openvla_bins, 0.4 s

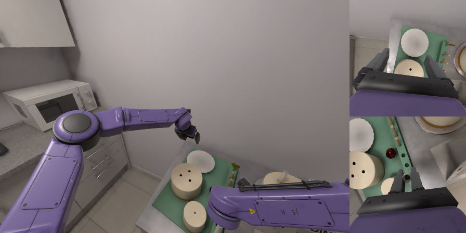R 196 342 472, 34 57 75, 73 35 -59, 20. L 77 117 686, 25 54 81, 87 25 -43, 94. Base. Camera 720, 0 -86 -50

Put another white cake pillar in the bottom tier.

188 90 118 128 128 128 1 128 128 128 128 128 128 255 128 128 128
